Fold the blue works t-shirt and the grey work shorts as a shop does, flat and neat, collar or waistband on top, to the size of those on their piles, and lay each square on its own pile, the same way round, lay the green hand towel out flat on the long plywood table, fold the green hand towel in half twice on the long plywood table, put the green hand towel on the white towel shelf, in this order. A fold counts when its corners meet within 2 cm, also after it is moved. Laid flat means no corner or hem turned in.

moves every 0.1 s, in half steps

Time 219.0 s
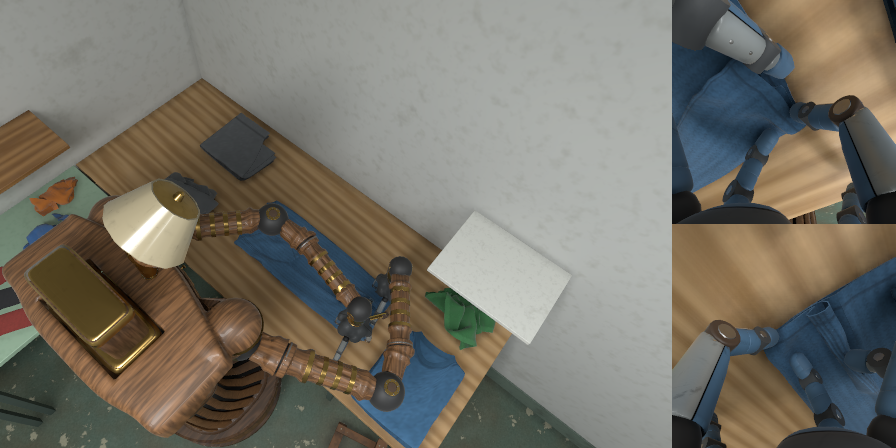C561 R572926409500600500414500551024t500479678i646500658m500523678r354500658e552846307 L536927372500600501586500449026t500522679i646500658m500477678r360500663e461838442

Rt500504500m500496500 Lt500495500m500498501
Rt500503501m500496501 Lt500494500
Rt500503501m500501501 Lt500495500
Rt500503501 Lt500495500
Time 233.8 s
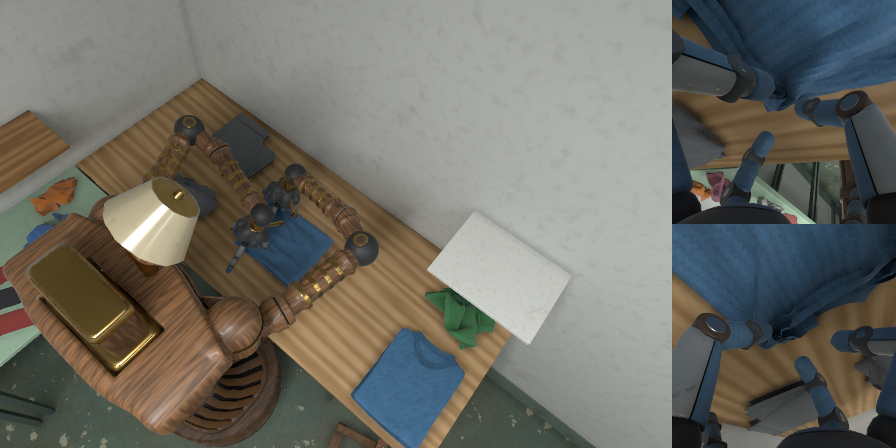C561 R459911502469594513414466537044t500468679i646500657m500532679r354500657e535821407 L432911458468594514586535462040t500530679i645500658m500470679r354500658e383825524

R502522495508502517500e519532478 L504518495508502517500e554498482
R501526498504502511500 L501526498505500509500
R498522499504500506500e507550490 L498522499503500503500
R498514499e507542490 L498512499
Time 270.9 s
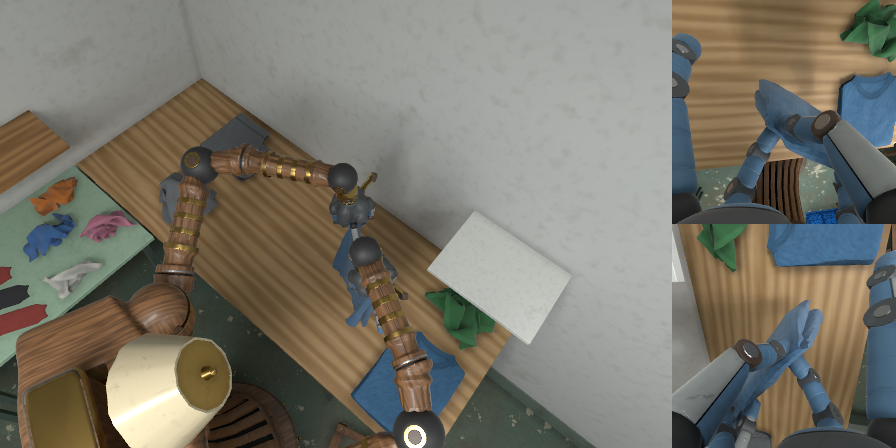C561 R548821375523597506403524493003t500497678i623500675m499519676r376500674e554762270 L533821429523597506597476508002t500505677i616500677m502483676r384500677e414770445

R576496457502482496500 L536494448502482496500
R576496457502482496500 L539494447502484496500e557504490
R575496459502482496500 L541496446502484496500e567522492
R578498462502484496500 L543498447502482496500e567512488
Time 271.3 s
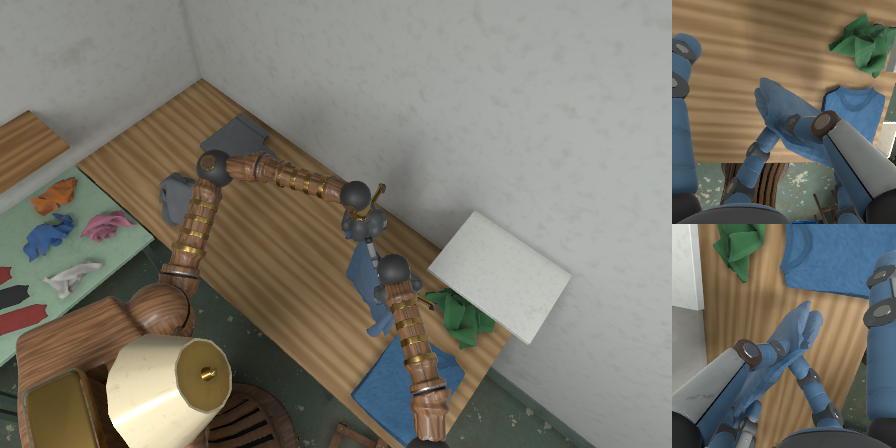C561 R565820366524596511406526479003t500497678i623500675m499519676r376500674e559764257 L542821418524596511594474521002t500505677i616500677m503483676r384500677e426770442

R580498463503484497500 L545496448502482496500e566494479
R578496462503484497500 L544496445503484497500
R578498462502484495500 L546498446503484497500e569500473
R578498467502482495500 L549496447502484495500e578524477
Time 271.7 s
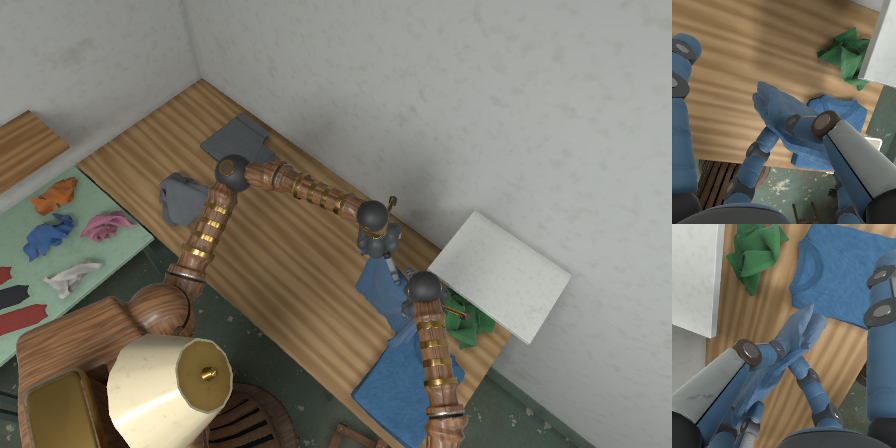C561 R583820359525596515410529468003t500497678i623500675m498519676r376500674e563768246 L553820407524596516590472533002t500505677i616500677m503483676r384500677e439768438

R579500469502482496500 L550500450502484495500e577522475
R581502470502484496500 L551502453502482496500e573502464
R580502472502484495500 L553500453502482496500e570496459
R580500472502482495500 L556500452502484496500
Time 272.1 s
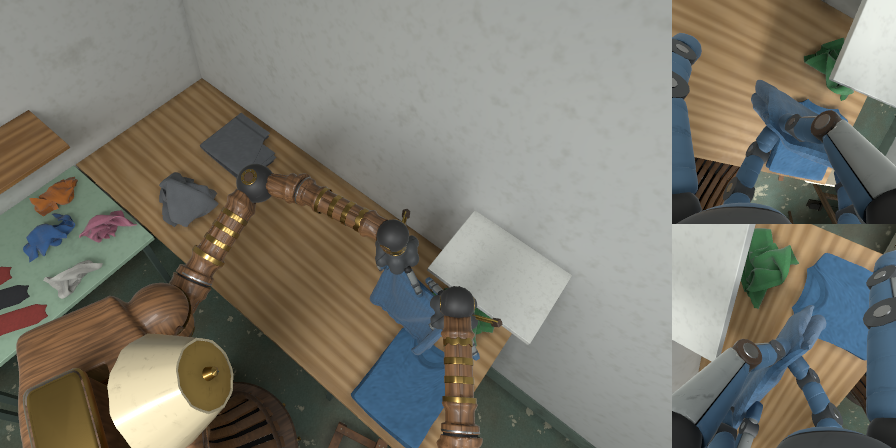C561 R602821354525595520416531456003t500497678i623500675m498519676r376500674e565773239 L566821397524595520584469544002t500505676i616500677m504483676r384500677e454769431

R578502475503482497500m502463473 L559502456502484495500
R581506479503484497500 L559506460502484495500
R582506482502486495500 L562506464502486496500
R580508483502490495500 L564508469503488497500
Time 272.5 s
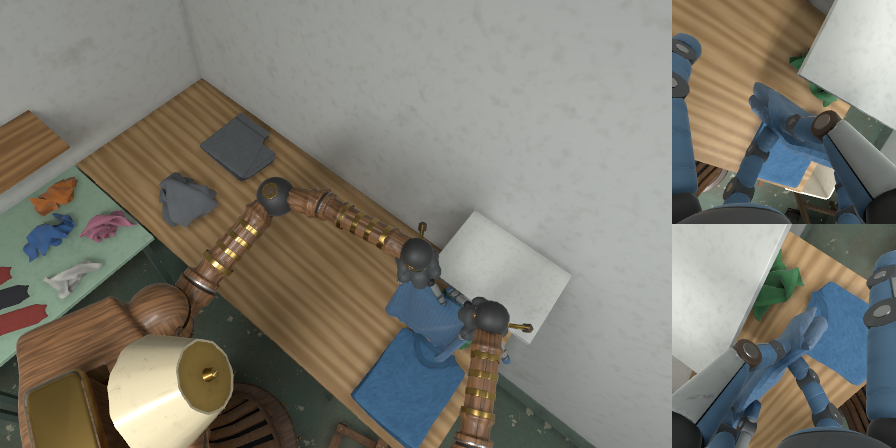C561 R621822350524594525422533446003t500497678i623500675m498519676r376500674e567778237 L581822389523594524578467553002t500505676i616500677m504483676r384500677e469769420

R579508484504490495500 L565508472504490495500
R578508486504490495500 L565508472504492495500
R566506490502494496500 L555506478502492496500
R550504491502496496500 L542506484502494496500
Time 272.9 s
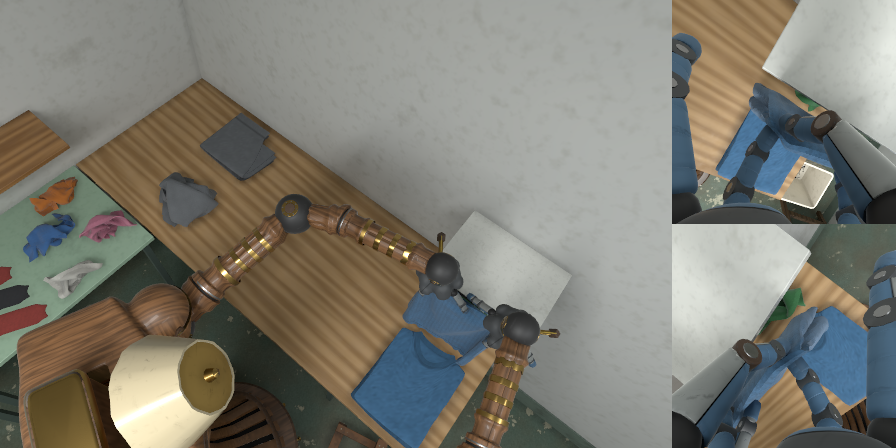C561 R638825347523593528426535442002t500497678i623500675m497519676r376500674e568782240 L595825384523593528573465558002t500505676i616500677m504483676r384500677e482771408

R530502496502496496500 L526504492502496496500
R516500498 L511500494
L503498499
R497496501501500498500 L497498501
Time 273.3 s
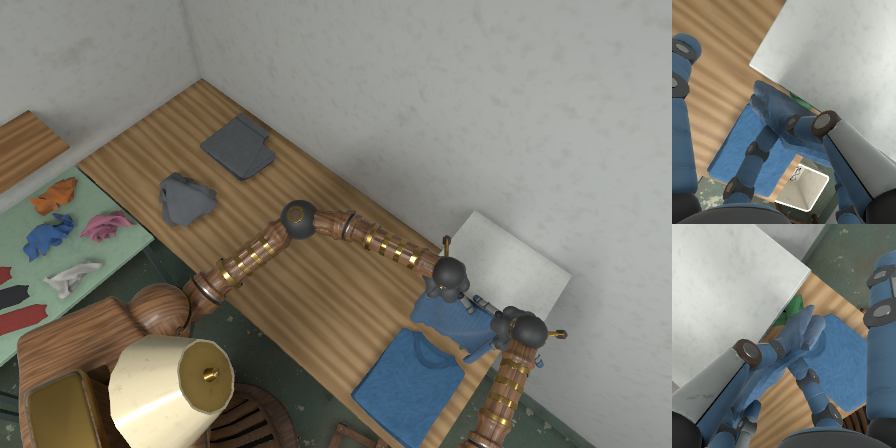C561 R642825347524593529428537441002t500497678i623500675m497519676r376500674e568783241 L598825383524593529572464559002t500505676i616500677m504483676r384500677e486772404

hold
hold
hold
hold
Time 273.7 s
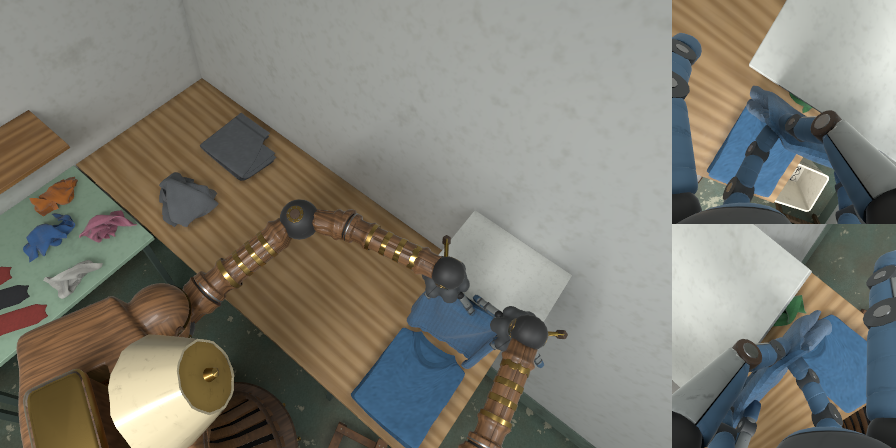C561 R642825347524593529428537441002t500497678i623500675m497519676r376500674e568783241 L598825383524593529572463559002t500505676i616500677m504483676r384500677e486772405

R495498502 L495496502
R492496503 L493496506500498500500
R494496504
hold
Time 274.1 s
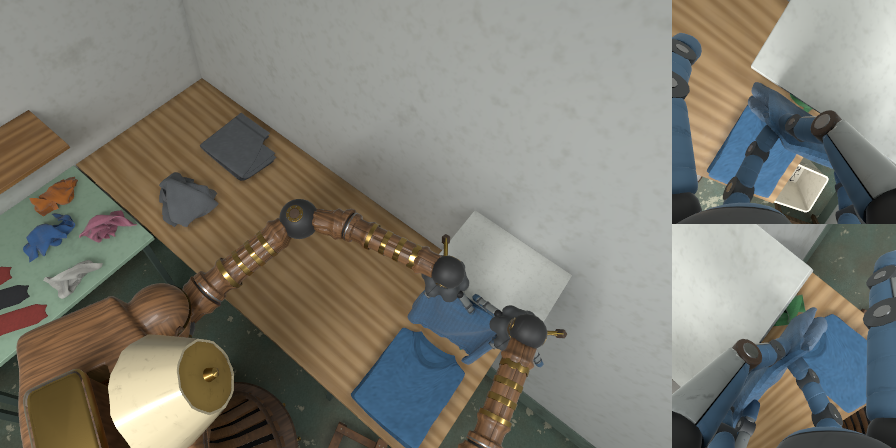C561 R641825347524593529428537441002t500497678i623500675m497519676r376500674e568783241 L598825384524593529572463559002t500505676i616500677m504483676r384500677e485772405

R496498500
hold
hold
hold
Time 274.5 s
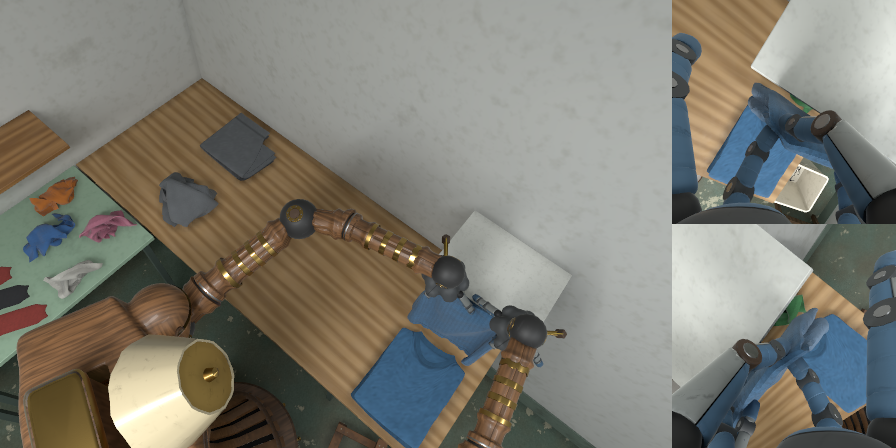C561 R641825347524593529428537441002t500497678i623500675m497519676r376500674e568783241 L598825384523593529572463559002t500505676i616500677m504483676r384500677e485772405

L496498500
hold
L496498500
hold
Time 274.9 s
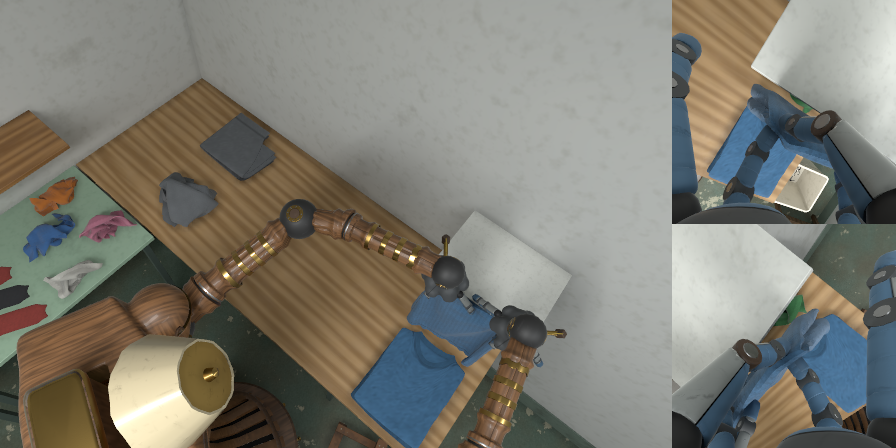C561 R641825347524593529428537441002t500497678i623500675m497519676r376500674e568783241 L598825383523593529572463559002t500505676i616500677m504483676r384500677e485772405

hold
hold
hold
hold
hold
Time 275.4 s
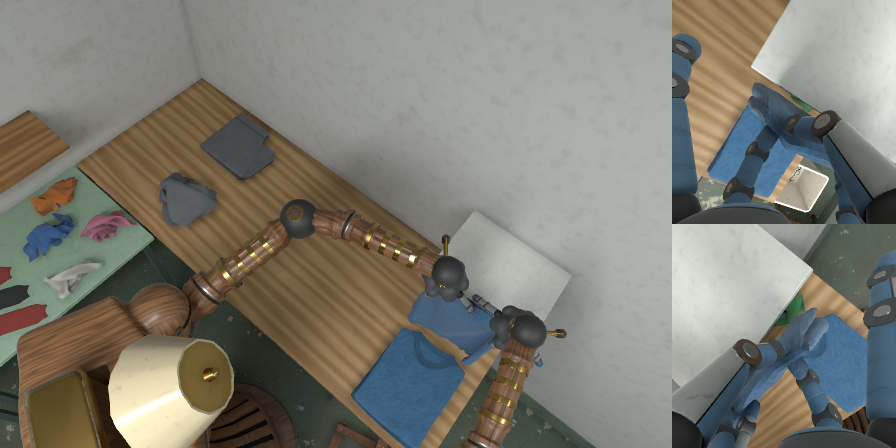C561 R641825347524593529428537441002t500497678i623500675m497519676r376500674e568783241 L598825383523593529572463559002t500505676i616500677m504483676r384500677e485772405

hold
hold
hold
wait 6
R497502501 L496502500
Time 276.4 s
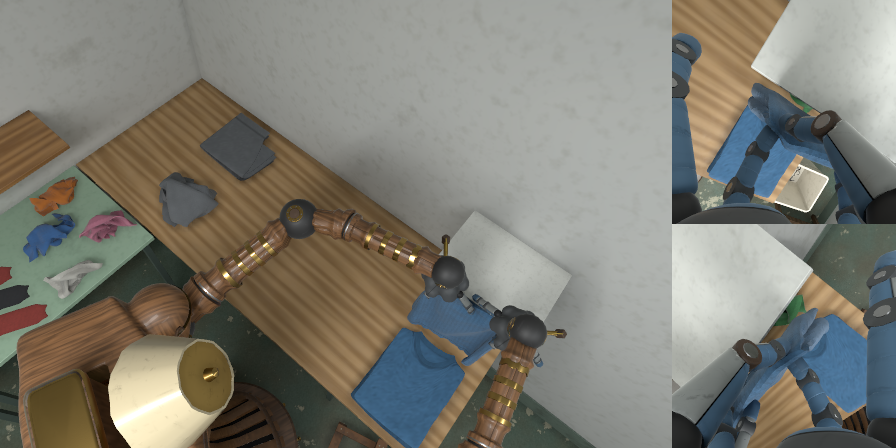C561 R641825347524593529428537441002t500497678i623500675m497519676r376500674e568783241 L598825383523593529572463559002t500505676i616500677m504483676r384500677e485772405

R497506501 L497508501503500499500
R497516503503500499500 L497516503
R497524503503500497500 L497524503503500497500
R495534502504498495500 L497536503504500495500
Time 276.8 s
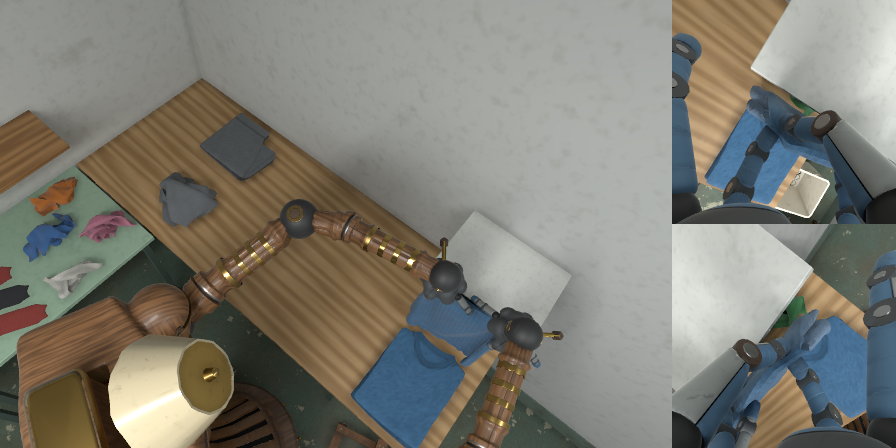C561 R642830348525592531428539442002t500497678i623500675m497519676r376500674e568785240 L598830384525592531571461558002t500505676i616500677m504484676r384500677e485773406

R493542501507498494500 L495544502505500493500
R491546496507500494500 L490546498505500493500
R487542490507500494500 L486544492504500495500
R483540484506500496500 L482540486506500496500
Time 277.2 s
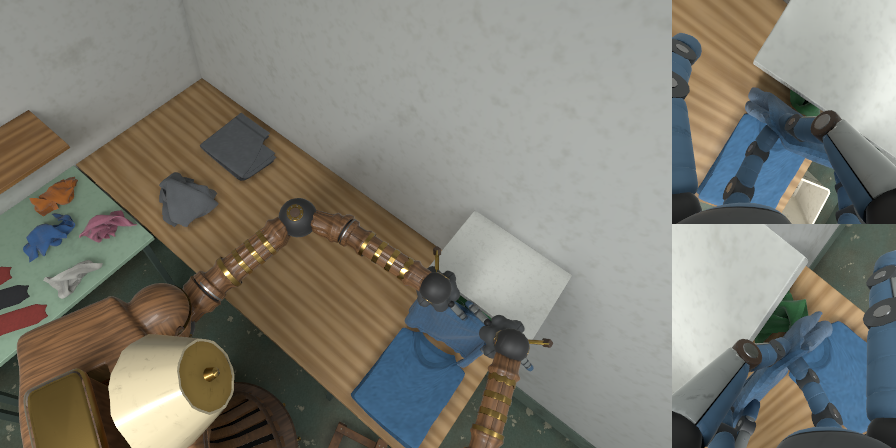C561 R640841347529589535430544444002t500497678i623500675m497519676r376500674e570792232 L596841383528589535570456557002t500505677i616500677m504484676r384500677e484777409

R480538480503500497500 L480538480506500496500
R477534477503500497500 L477534477
R474532475503500497500e499532462 L474532475501500498500
R473530473e498532464 L473532473501500498500
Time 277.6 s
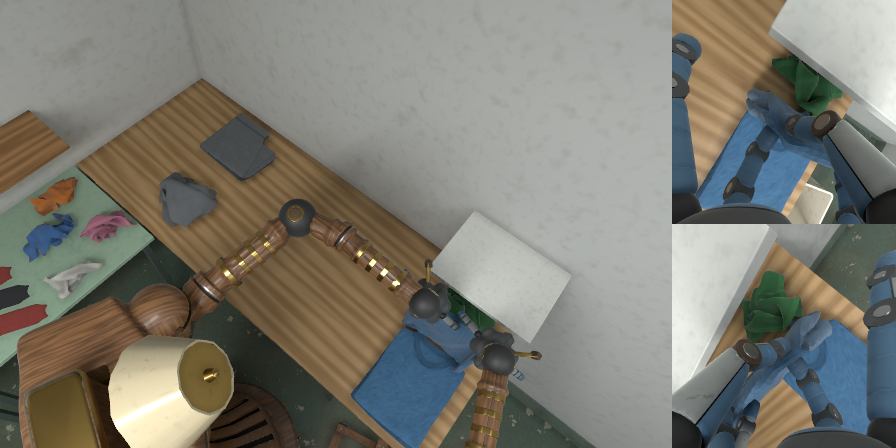C561 R636849341531588537431547445002t500497678i623500675m497519676r376500674e570797222 L592849377530588537569453555002t500505677i616500677m504484676r384500677e484779410

R473528473503500499500 L473530473503500499500
R473526471503500499500 L473526473503500497500
R472528470503498499500 L471526472
R471528472503498499500 L471526472
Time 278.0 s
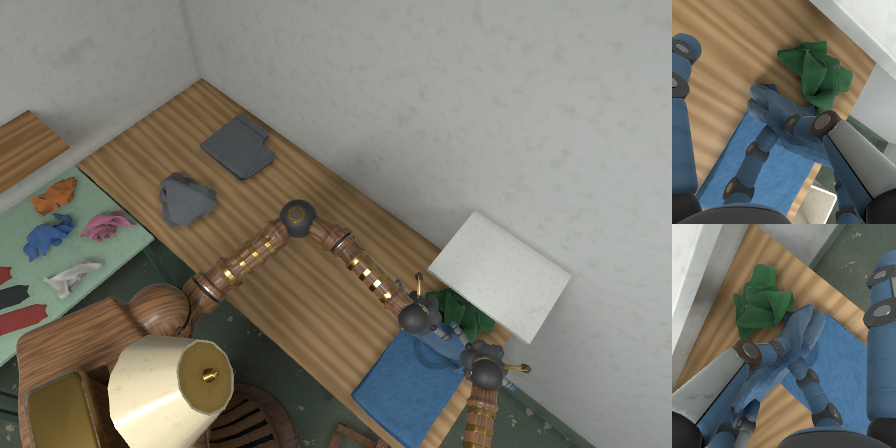C561 R630855335532586539432549446002t500497678i623500675m497519676r376500674e569802212 L587855371532587539568451554002t500505677i616500677m504484676r384500677e484780410

R473528473501500498500 L473528473501500498500
R474528474501500498500 L473530473503500499500
R473528473 L473530473
R473530473503500499500 L474530474
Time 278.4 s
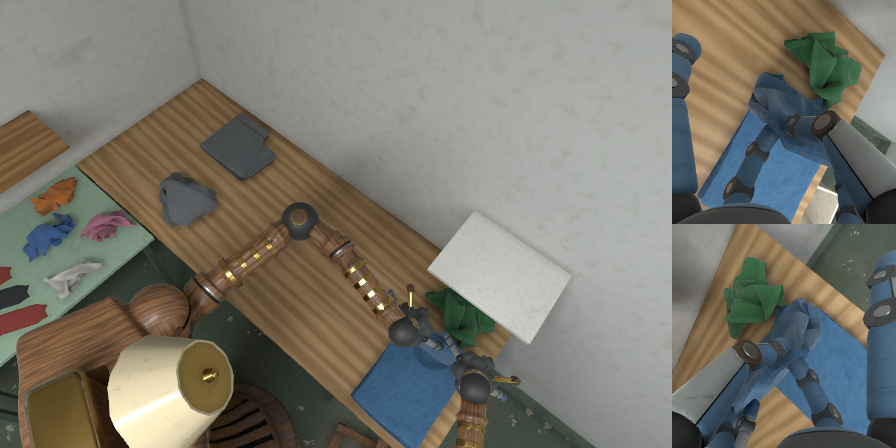C561 R625862328533585540433551446002t500497678i623500675m497519676r376500674e567806203 L581862365532586540568450554002t500505677i616500677m504484675r384500677e486783410

R474530474 L474530474501500498500
R479524478 L477526477
R483518484 L481518483
R487512490 L487512490500500500500m496535474
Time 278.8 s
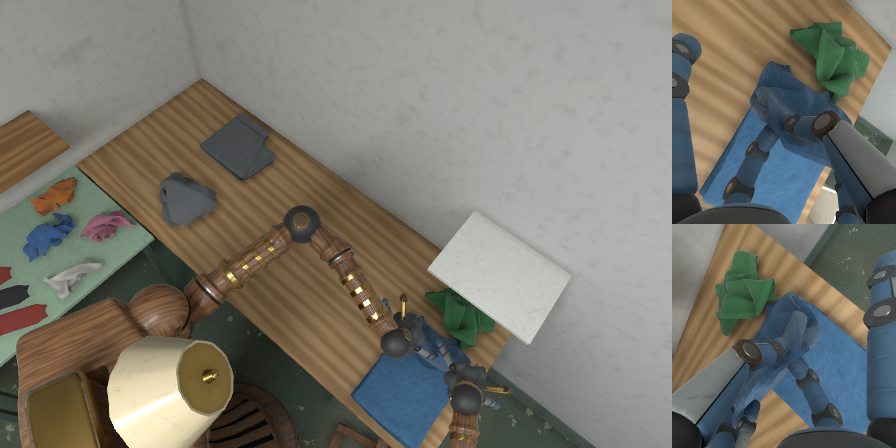C561 R621868324533585541433552447002t500497678i623500675m497519676r376500674e565809196 L578868360533585541567449553002t500505677i616500677m504484675r384500677e487785409

R490506493 L491506496
L494502499
hold
hold
R497498501501500498500
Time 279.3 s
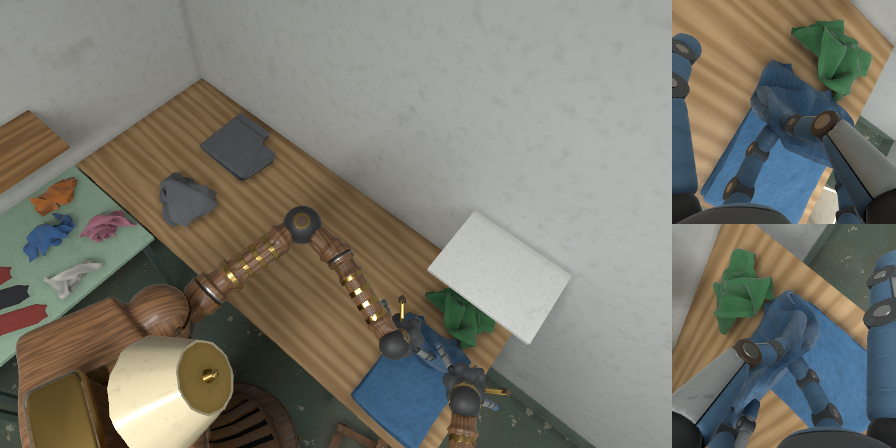C561 R621868323533585541433551447002t500497678i623500675m497519676r376500674e564810195 L577868359533585541567449553002t500505677i616500677m504484675r384500677e488786408

hold
hold
R497496501
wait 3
L497498501501500498500
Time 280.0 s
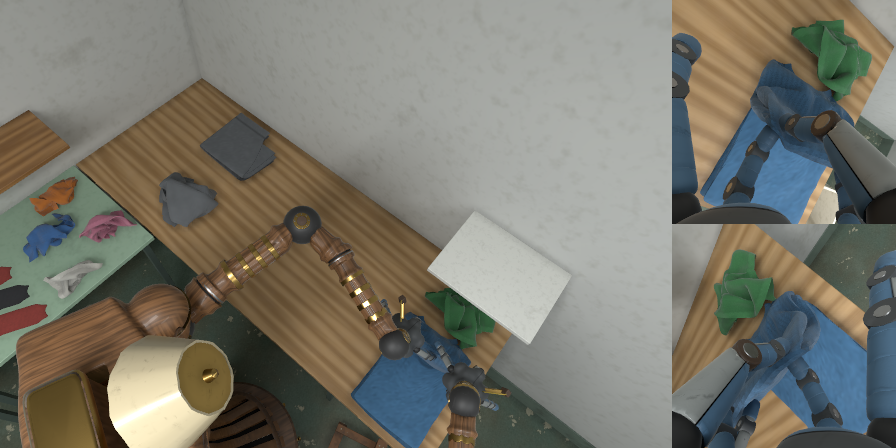C561 R621868323534585541433552447002t500497678i623500675m497519676r376500674e564810195 L577868359533585541567449553002t500505677i616500677m504484675r384500677e488786408

hold
R495498498 L495498498
R492498494 L492500494
R489500486 L489500486
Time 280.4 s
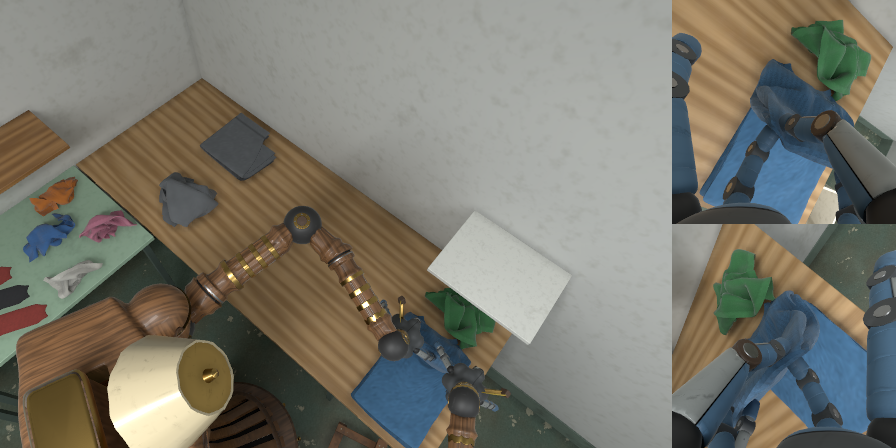C561 R620868323534585541433552447002t500497678i623500675m497519676r376500674e564810194 L577869359534585541567448553002t500505677i616500677m504484675r384500677e488786408

R483502479503500499500 L482502477503500499500
R476504470503500497500 L475504467503500497500
R470506459503500497500 L469506460503500497500
R467508455503500497500 L466508457503500497500
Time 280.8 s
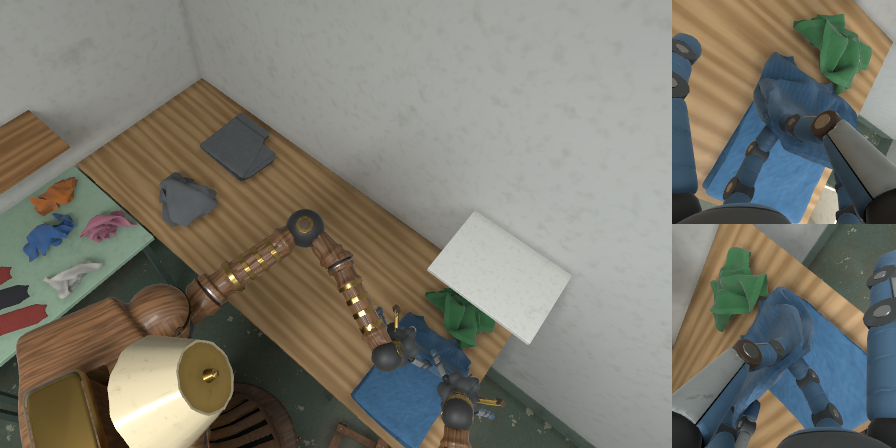C561 R616870316535583543434554448002t500497678i623500675m497519676r376500674e560812186 L572870352535584543566446552002t500505677i616500677m504484675r384500677e490786405

R466510457503500497500 L466512457503500497500
R468514460 L468516460503500499500
R469518462503500499500 L469518462503500499500
R468522464503500497500 L469522462503500497500
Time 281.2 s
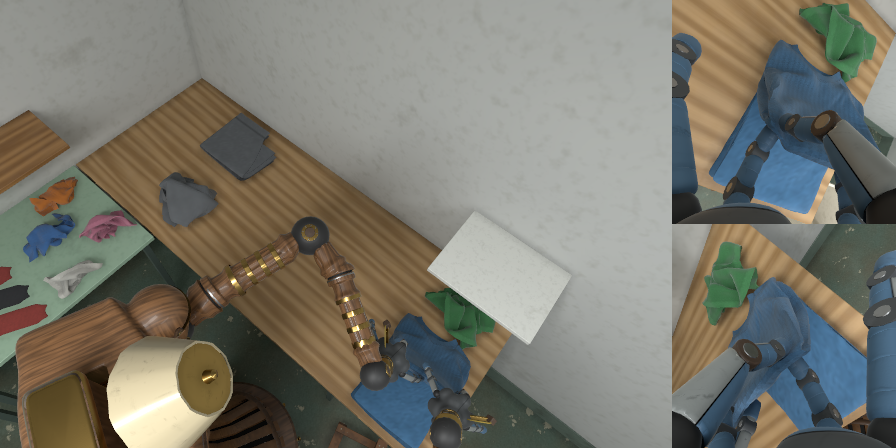C561 R609873306537582545435557450002t500497678i623500675m497519676r376500674e554816175 L566873342536582545565444551002t500505677i616500677m504484675r384500677e494787400

R469526462503500497500 L468526464503500497500
R470528465503498497500 L470528465503500497500
R469532467503498497500 L471532467503500497500
R471534467 L469534467503500497500
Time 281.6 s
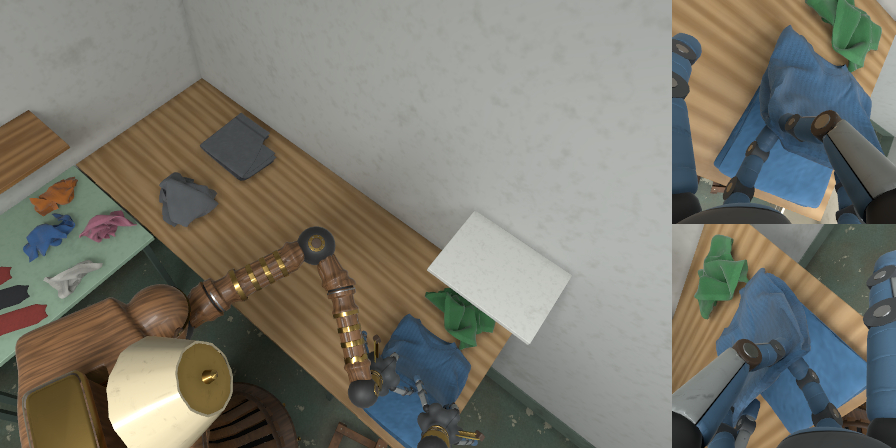C561 R603880298538579547436560451002t500497678i623500675m497519676r376500674e546823165 L560880334538580547564441549002t500505677i616500677m504484675r384500677e498791394

R471534467503500499500 L470534469503500497500
R470536469503500497500 L472536470503500497500
R469538471503500497500e463530469 L470538469
R471536472503500497500 L469538471503500497500
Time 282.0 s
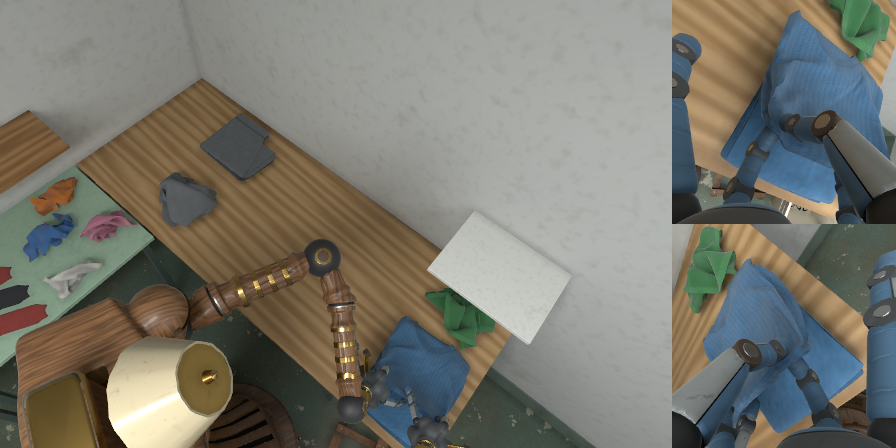C561 R597888291540577549438562453002t500497678i623500675m497518676r376500674e538830157 L554888327540578549563438547002t500505677i616500677m504484675r384500677e503797388

R473536473503500497500 L470538474503500497500
R472538475503500497500 L472538475503500497500
R472540475503500497500 L474540475504500495500
R474542475504500495500 L474542475504500495500
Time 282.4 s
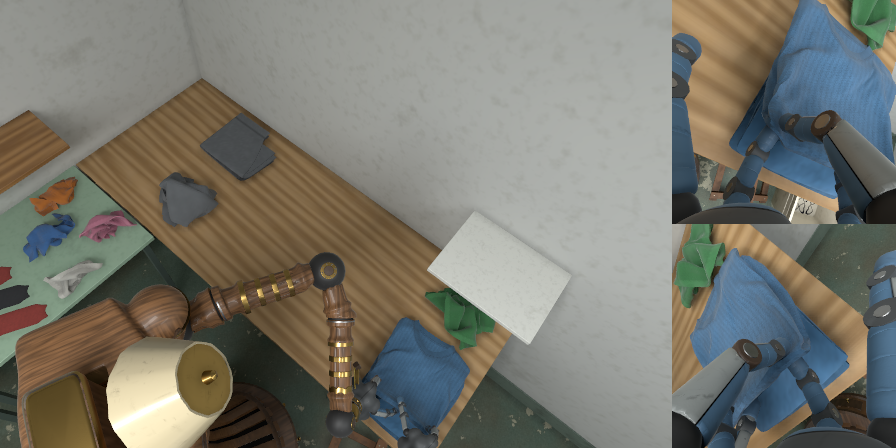C561 R592897285541575551439565455002t500497678i623500675m497518676r376500674e528839151 L548897321542575551561435545002t500505677i616500677m504484675r384500677e506804380

R476542476504500495500 L475542478503500497500
R477544479503500497500 L475544478503500497500
R477544483504500495500e456536485 L478544481504500495500
R480540485504500495500e459532489 L480542485504500495500
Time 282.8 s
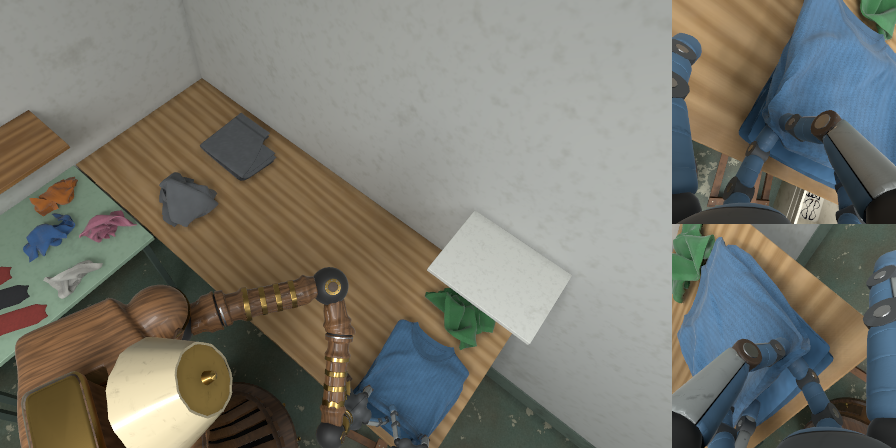C561 R587907280544572554441569457002t500496678i623500675m497518676r376500674e517848146 L544907316544572554559432543002t500505677i616500677m504484675r384500677e509812372

R484532486503500497500e465526491 L484534486503500497500
R487522490e476518494 L486524492503500497500
R491514496503500499500e487512499 L491514496
R495508498e495504498 L495506498
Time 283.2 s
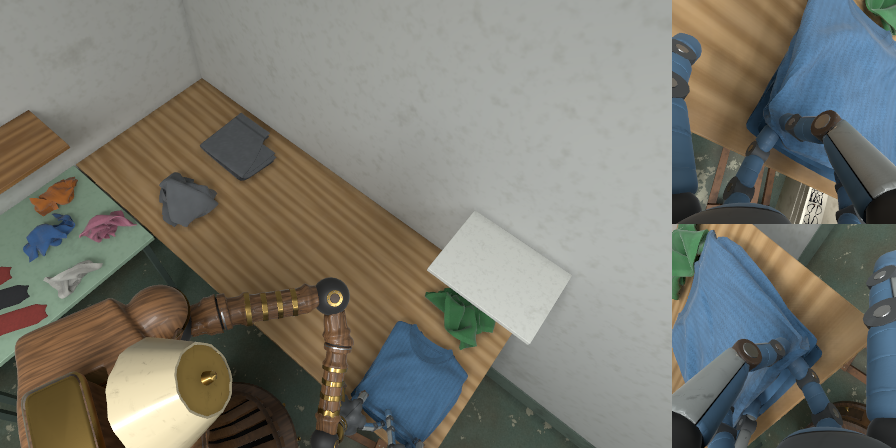C561 R585913278545570556442571459002t500496678i623500675m497518676r376500674e510853145 L541913314545570556557429541002t500505677i616500677m504484675r384500677e510817368

Re502498501
R497498501
hold
hold
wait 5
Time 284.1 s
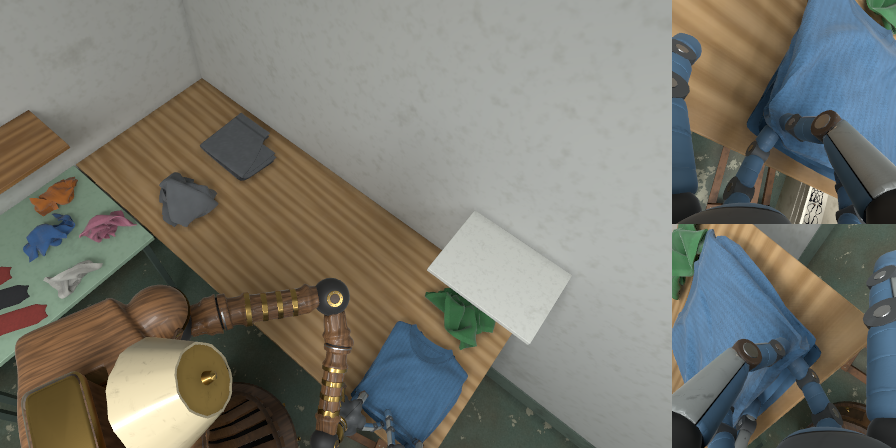C561 R585914278545570556442571459002t500496678i623500675m497518676r376500674e510853144 L541914314545570556557430542002t500505677i616500677m504484675r384500677e510817367

hold
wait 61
R495504502501500498500 L495506502503500499500
R492510503502500496500 L492512503503500497500
L493508501
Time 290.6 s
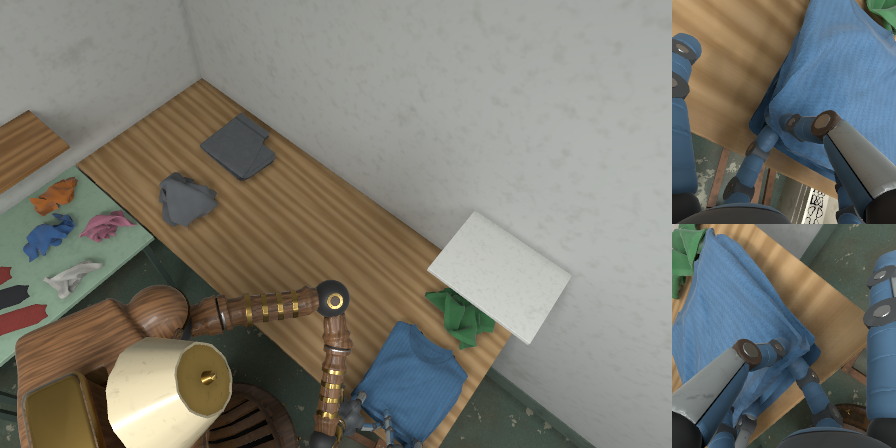C561 R584915278546568556443572459002t500496678i623500675m498518676r376500674e509855145 L541915314546568557557428540002t500505677i616500677m504484675r384501677e510818366

R496502500
hold
hold
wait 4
Rt500528478i506500497m502464474 Lm496534474
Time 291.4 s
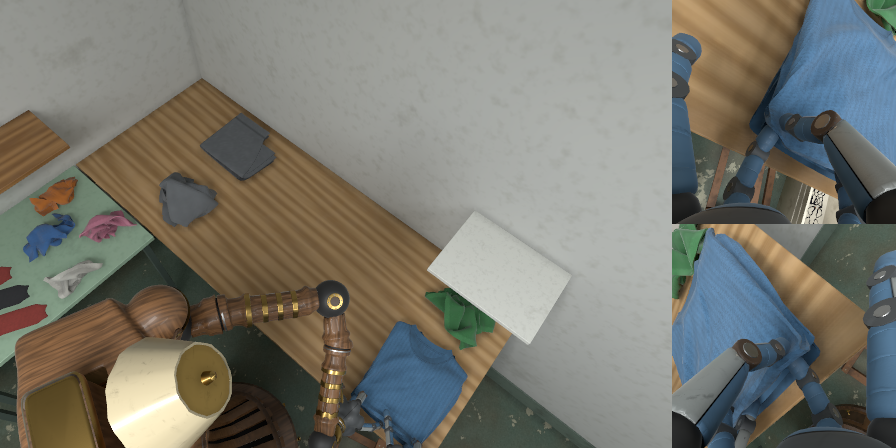C561 R584915278546568557443572459002t500496678i623500675m498518676r376500674e508855145 L541915314546568557557428541002t500505677i616500677m504484675r384501677e510819366

Rt500517486m502473483r490500494 Lt500485487i508500497m496525483r493499497
Rt500496496i511500493m502491496r483500488 Lt500505497i517500491m496506496r487499493
Rt500481502i515500489m502506503r486500490 Lt500518502i522500487m496492503r477500486
Rt500480501m502510504r485500488 Lt500519503i516500489m496488504r480500487
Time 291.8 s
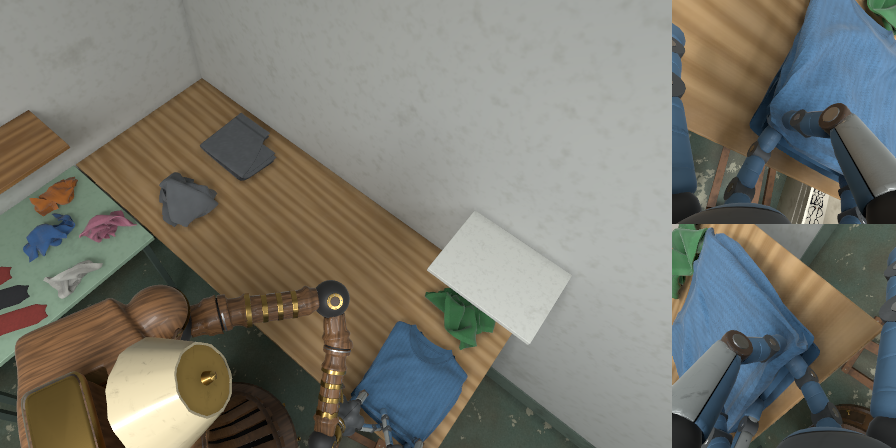C561 R584915278546568556443572459009t500487677i634500668m499516675r363500665e508855145 L541915314546568557557428540010t500514676i632500669m502485675r370500670e510819366

Rt500482501i509500493m502513505 Lt500516503i513500490m497487505r484500488
Rt500494500i508500493m501508503 Lt500505501i505500496m499490504
Ri505500495m501508503 Lm499491504
Rt500503500m501507503 Lt500498500i504500496m499491504r498500498
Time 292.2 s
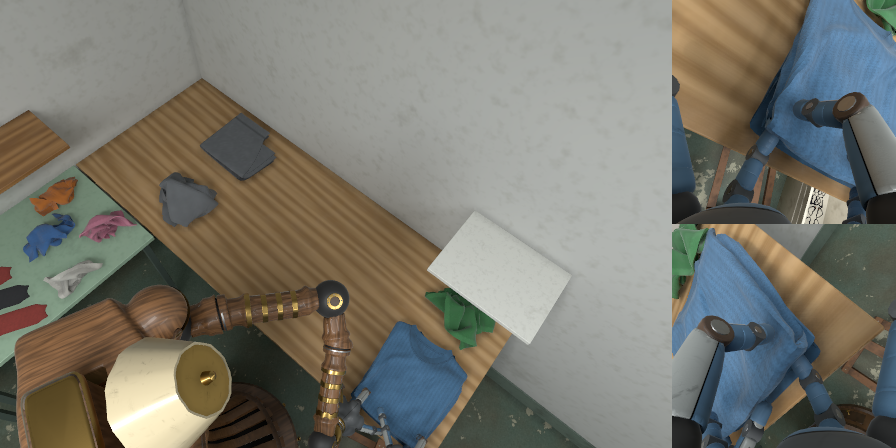C561 R584915278546568556443572459031t500473679i644500660m500523678r354500658e508855145 L541915314546568557557428540030t500527679i643500660m500478677r355500658e510818366

Ri504500497m500507503 Lm499490504
Rt500501500i505500496m500507503
Rm500507503 Lm499490505
Ri501500499 Lm499489505
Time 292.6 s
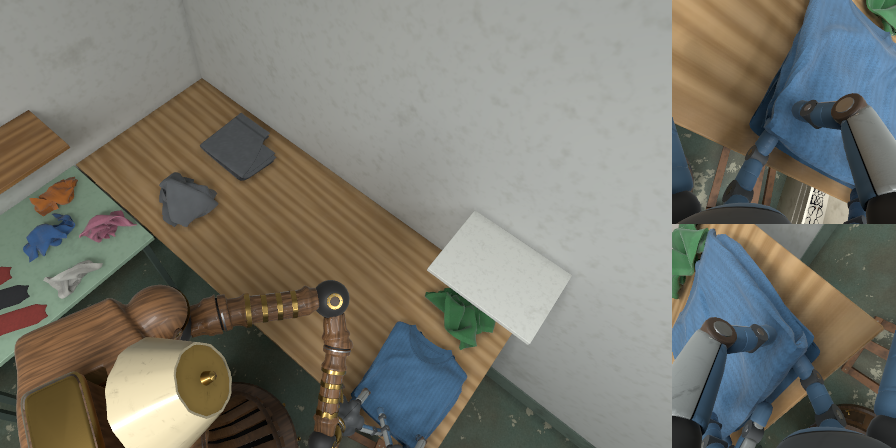C561 R584915278546568556443572459031t500474679i646500658m500525678r354500658e508855145 L541915314546568557557428540030t500526679i646500658m500477678r354500657e510818366

hold
Rm500506502 Lm500489504
R495500498 L495502498m500489504
R490500493m500505502 L490502493m500489504
